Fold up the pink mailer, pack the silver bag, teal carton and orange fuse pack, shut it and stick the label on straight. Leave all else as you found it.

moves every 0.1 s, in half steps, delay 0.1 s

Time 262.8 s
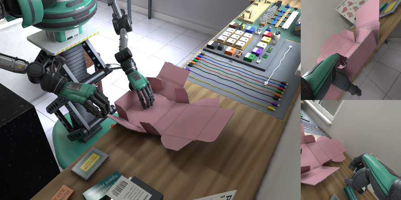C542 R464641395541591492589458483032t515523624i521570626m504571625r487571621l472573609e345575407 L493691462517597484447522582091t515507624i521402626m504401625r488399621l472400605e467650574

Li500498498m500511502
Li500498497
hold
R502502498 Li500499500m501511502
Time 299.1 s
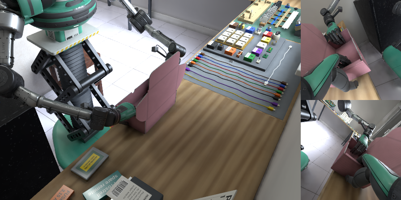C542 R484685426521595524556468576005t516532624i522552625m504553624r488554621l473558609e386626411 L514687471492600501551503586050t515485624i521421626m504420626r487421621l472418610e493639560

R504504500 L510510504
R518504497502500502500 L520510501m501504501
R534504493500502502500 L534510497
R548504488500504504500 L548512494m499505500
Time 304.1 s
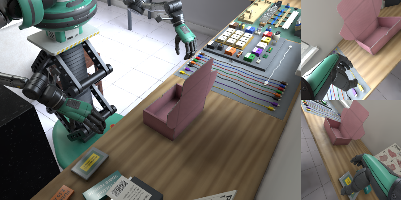C542 R450660394507600502599493491089t515494624i521599625m504599625r487600622l472599605e341600412 L543656508499600500437499578039t515480624i521426625m504426625r487425621l472423610e487630596

R417504461499556516500
R425502465498550510500
R441502474496540502500
R465502485496524500500
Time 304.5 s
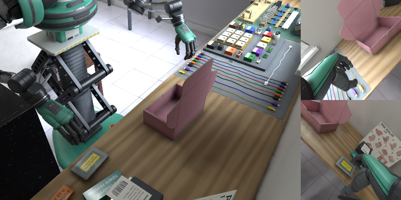C542 R434660387500600501590501456089t515494624i521599625m504599625r487600622l472599605e333609423 L543656507499600500437499578039t515480624i521426625m504426625r487425621l472423610e487631596

R486502493500510500500
hold
R500502500
hold
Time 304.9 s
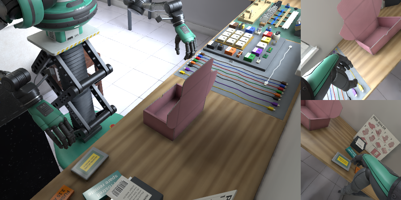C542 R430660384500600500584500446089t515494624i521599625m504599625r487600622l472599605e330612428 L543656507499600500437499578039t515480624i521426625m504426625r487425621l472423610e487631596

hold
R498500502
R496500504 L500498502
hold
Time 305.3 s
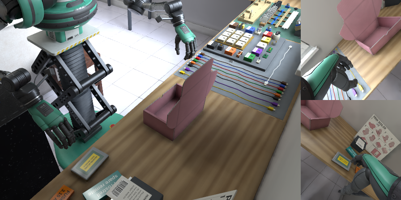C542 R429660385500600500584500446089t515494624i521599625m504599625r487600622l472599605e330612428 L543656507499600500437499578039t515480624i521426625m504426625r487425621l472423610e487631596

hold
hold
B503501500
B511504500
B521507500
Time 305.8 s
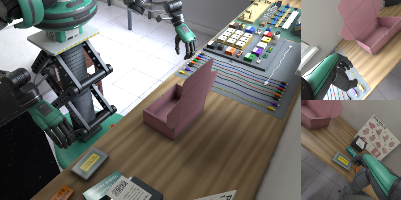C542 R429660385500600500584500446089t515494624i521599625m504599625r487600622l472599605e330612429 L543656508499600500437499578039t515480624i521426625m504426625r487425621l472423610e488631596

B530510501
B536512501
B537513501
B533511500
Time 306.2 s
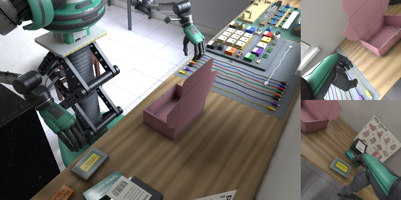C542 R439660382500600500584500447089t515494624i521599625m504599625r487600622l472599605e342612425 L552655505499600500437499578039t515480624i521426625m504426625r487425621l472423610e499631593

L496498502 B526509500
B517506500
hold
hold
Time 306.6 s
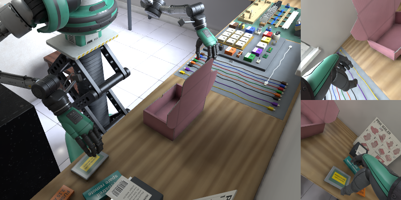C542 R454660377500600500585501447089t515494624i521599625m504599625r487600622l472599605e354612421 L567656500498600500437499578039t515480624i521426625m504426625r487425621l472423610e511631589

hold
hold
hold
R504506498i500501500m500501500
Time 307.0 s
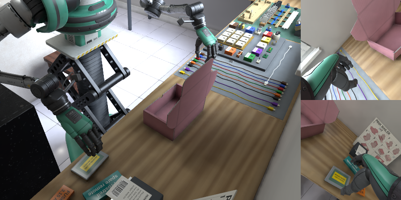C542 R453660378500600500585500447089t515494624i521599625m504599625r487600622l472599605e354612421 L566655501499600500437499578039t515480624i521426625m504426625r487425621l472423610e511631589

R498530498t500499500i500502500m500502500r500501500l500501499
R494556498500498500500
R494570498
R496572498
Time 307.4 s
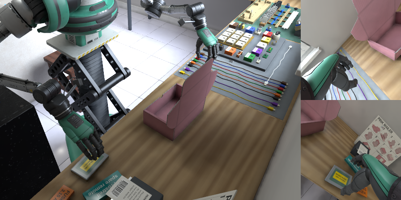C542 R453666377500600500585500447092t515494624i521601625m504600625r487600622l473598606e354613422 L567656501499600500437499578039t515480624i521426625m504426625r487425621l472423610e511631589

R496572498
R498570498
R498556498498498500500
R498540500
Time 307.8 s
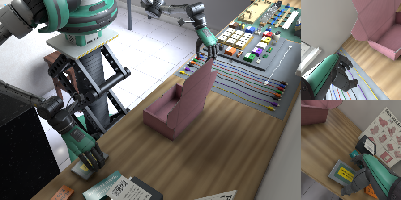C542 R452682377500600500585501447092t515493624i521601625m504601625r487601622l473597606e356616422 L567656501499600500437499578039t515480624i521426625m504426625r487425621l472423610e511631589

R500522502
hold
R500498500
Rt500503500i500497500m500497500r500499500l499497502
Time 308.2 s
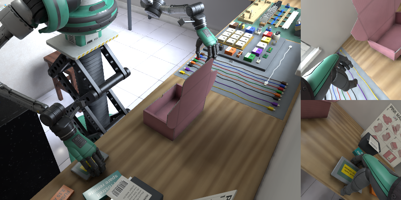C542 R452687377500600500586500448092t515493624i521601625m504601625r487601622l473597606e357618423 L567656501499600500437499578039t515480624i521426625m504426625r487425621l472423610e511631589

Rt500508500i500492500m500491500r500493500l500492503
Rt500512500i500488500m500488500r500489500l500488503
Rt500511500i500489500m500488500r500489500
Rt500511500i500489500m500489500r500489500
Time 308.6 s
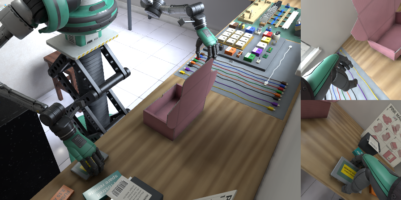C542 R452687377500600500586500448077t515501625i521593626m504593625r487594622l473589609e357618423 L567656501499600500437499578039t515480624i521426625m504426625r487425621l472423610e511631589

Rt500503500i500501500m500501500r500496500l499504500
Rt500509501i500500501m500502500r500501500
Rt500514501i500499501m500502500r500501499
R500496500t500512501i500496501m500499500
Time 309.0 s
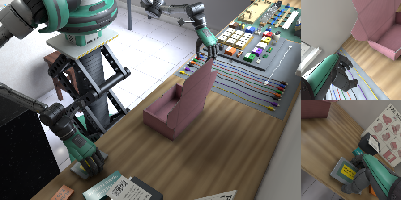C542 R452687377500600500586500448073t515503625i521591626m504591625r487590622l472589609e357618423 L567656501499600500437499578039t515480624i521426625m504426625r487425621l472423610e511631589

R500482500i500493500m500495500r501499500l501499500
R500464500t499509500r501497500
R500440500t499510500
R500422502r500498500
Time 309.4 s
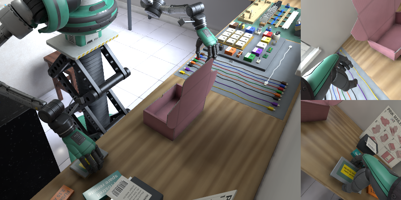C542 R452684377500600500586500448072t515504625i521591626m504591626r487591622l473588609e356617423 L567656501499600500437499578039t515480624i521426625m504426625r487425621l472423610e511631589

R500414502i500495500m501497500r500498500
R500416500
R500432500e494484494
R500452500e496486494
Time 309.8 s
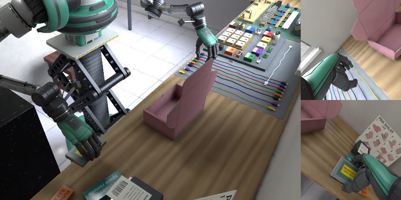C542 R452664377500600499585500448072t515503625i521590626m504590626r487590621l473588609e354613422 L567656501499600500437499578039t515480624i521426625m504426625r487425621l472423610e511631589

R500474500
hold
hold
hold
R519500517500502500500
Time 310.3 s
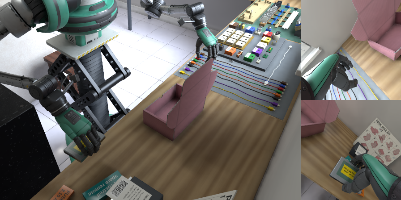C542 R452660377500600500585500448072t515503625i521590626m504590626r487590621l473588609e353611422 L567656501499600500437499578039t515480624i521426625m504426625r487425621l472423610e511630589

R543500536
R570498557500504500500
R585500571500506500500
R584500569500506500500
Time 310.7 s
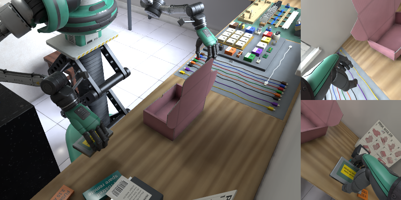C542 R461660384500600500585500447072t515503625i521590626m504590626r487590621l473588609e357610416 L566656501499600500437499578039t515480624i521426625m504426625r487425621l472423610e511631589

R572500561500506500500e569538467
R574498559500506500500e576592499
R587498571500506498500e598610514
R595498578500504498500
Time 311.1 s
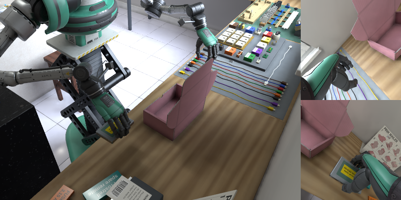C542 R475660396499600500582501443072t515503625i521590626m504590626r487590621l473588609e372617408 L567656501499600500437499578039t515480624i521426625m504426625r487425621l472423610e511631589

R599498582500504498500
R601498582500506500500
R599498580500506500500
R597498580500506498500
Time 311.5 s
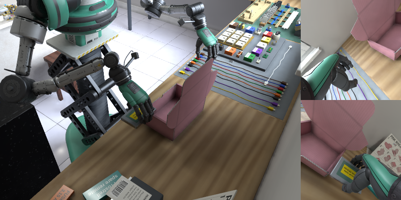C542 R498661415499600500579501439072t515503625i521590626m504590626r487590621l473588609e398636413 L567656501499600500437499578039t515480624i521426625m504426625r487425621l472423610e511630589

R597498580500504498500
R595506576500504500500
R589528569e588506543
R574558553e559506536
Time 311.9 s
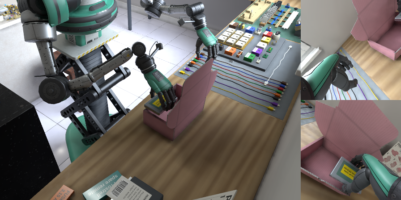C542 R519661432499600500577501436072t515503625i521590626m504590626r487590621l473588609e424641423 L567656501499600500437499578039t515480624i521426625m504426625r487425621l472423610e511630589

R547592526500500498500e519510529
R524606505e493514520
R508594496e485512513
R502566494t500507500i500497500m500498499r500499500
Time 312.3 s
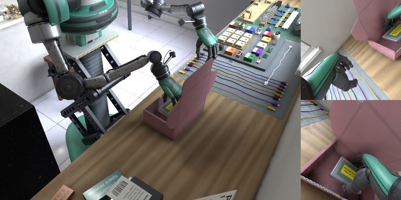C542 R531678440499600500577501436072t515503625i521590626m504590626r487590621l473588609e431643430 L567656501499600500437499578039t515480624i521426625m504426625r487425621l472423610e511631589

R498532496500500498500t500501500i500499500m500499500r500499500
Rt500499500i500501500m500501500r500501500l500501500
R498500498t500499500i500502500m500502500r500502500
Rt500498500i500503500m500503500r500503500l500502499
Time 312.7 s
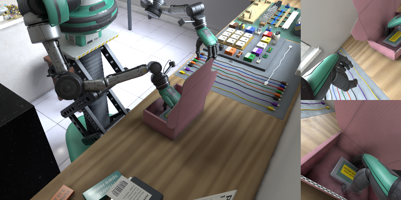C542 R531687439500600500577500436074t515502625i521591625m504591625r487590621l473589609e430644431 L567656501499600500437499578039t515480624i521426625m504426625r487425621l472423610e511631589

Rr500503500l500502499
Ri500502500m500503500r500503500l500503499
Rt500499500r500503500l499507498
Rt500499500
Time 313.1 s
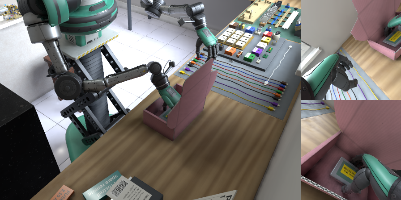C542 R531687439500600500577500436078t515500625i521594625m504593625r487593621l474588609e430644431 L567656501499600500437499578039t515480624i521426625m504426625r487425621l472423610e511631589

Ri500501500l499505498
Rt500499500
hold
hold
R498474502
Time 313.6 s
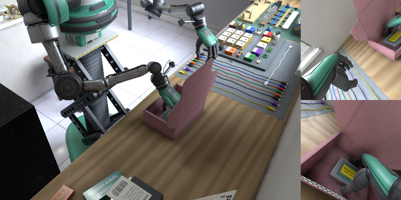C542 R531687439500600500577500436082t515499625i521595625m504595625r487596621l473595607e430644431 L567656501499600500437499578039t515480624i521426625m504426625r487425621l472423610e511631589

R496444504
R492410504
R484392499
R463400475e491484468
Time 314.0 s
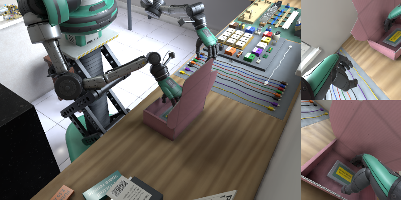C542 R530673439500600500577500436082t515499625i521595625m504595625r487596621l473595607e430643430 L567656501499600500437499578039t515480624i521426625m504426625r487425621l472423610e511631589

R442424448t500502500i500498500m500497500r500497500l500498501e464486455
R425458423502498504500t500504500i500495500m500495500r500495500e436488448
R417486413506494508500t500502500i500499500m499500500e418486449
R417498407506496508500t500505500i500498500m500499500
